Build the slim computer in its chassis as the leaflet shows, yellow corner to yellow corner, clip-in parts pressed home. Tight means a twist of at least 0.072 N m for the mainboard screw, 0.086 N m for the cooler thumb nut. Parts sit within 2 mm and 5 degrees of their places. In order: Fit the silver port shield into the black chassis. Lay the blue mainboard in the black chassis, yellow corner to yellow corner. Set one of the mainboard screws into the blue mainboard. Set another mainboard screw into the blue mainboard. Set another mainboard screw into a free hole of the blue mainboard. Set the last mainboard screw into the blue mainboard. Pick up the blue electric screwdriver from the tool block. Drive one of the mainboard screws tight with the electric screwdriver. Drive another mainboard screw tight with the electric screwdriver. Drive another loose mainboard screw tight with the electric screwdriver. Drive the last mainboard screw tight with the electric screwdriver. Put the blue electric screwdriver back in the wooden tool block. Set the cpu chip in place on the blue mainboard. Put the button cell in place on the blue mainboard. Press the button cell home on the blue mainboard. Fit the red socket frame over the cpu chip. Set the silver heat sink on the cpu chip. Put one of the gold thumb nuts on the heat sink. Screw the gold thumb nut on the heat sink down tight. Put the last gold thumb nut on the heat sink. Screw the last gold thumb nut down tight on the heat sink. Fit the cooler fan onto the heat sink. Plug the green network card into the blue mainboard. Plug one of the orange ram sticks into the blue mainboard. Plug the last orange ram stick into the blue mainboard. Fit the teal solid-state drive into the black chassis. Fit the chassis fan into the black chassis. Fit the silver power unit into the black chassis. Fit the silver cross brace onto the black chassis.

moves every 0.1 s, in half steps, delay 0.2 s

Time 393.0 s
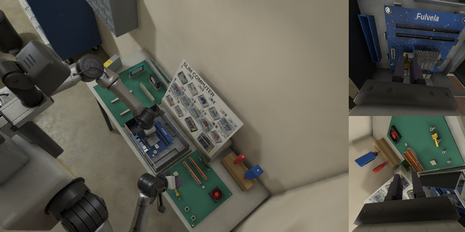C563 R523769301566573519426567502024e471769221 L485799372502600499546499411014e425703401

L502500499502600499500
L502500499502594499500
L500500497502560499500
L500500497502524499500
hold
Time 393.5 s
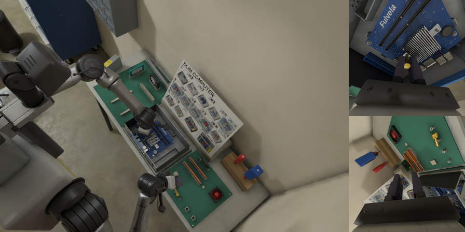C563 R523769301566573519426567502024e471770221 L485799372502600500460500408014e426703401

hold
L500500497500530500500
L500500497502560499500
L500500497503574500500
L500500497503572500500
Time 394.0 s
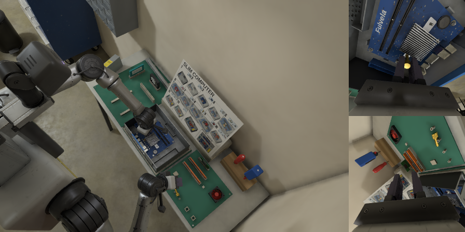C563 R523769301566573519426567502024e471770221 L485799372502600500444501417014e426703401

L500500497500556500500e505494496
L499500498500538500500
L499500498502528499500
L499500498502526499500
L499500498500526500500
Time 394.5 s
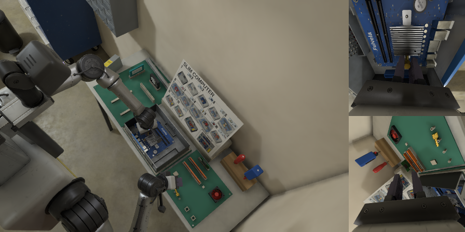C563 R523769301566572519426567502024e471769221 L485799372502600499410502457014e426702401

L499500498500526500500
L498500501502524499500
L498500501503526500500
L500500500503526500500
L499500498500526500500
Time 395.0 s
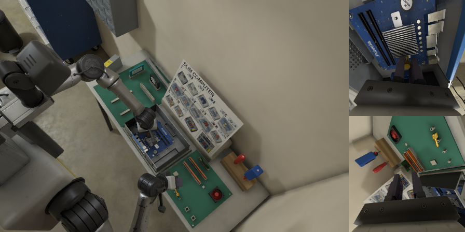C563 R523769301566573519426567502024e471769221 L485799372502600499403502476014e426702401

L500500500500526500500
L500500500500528500500
L500500500502546499500
L500500500502564499500
L500500500502572499500
